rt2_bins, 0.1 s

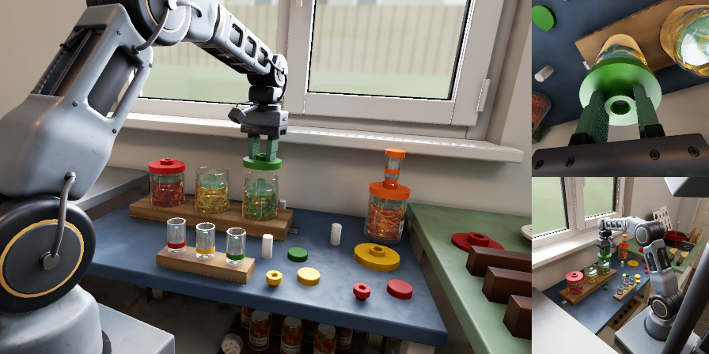R 564 -49 186, -1 0 -100, 1 100 0, 32. Base. Camera -116 -356 338, 88 38 -27, 41 -91 5

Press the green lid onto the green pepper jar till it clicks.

0 128 128 123 128 128 130 201 128 128 128
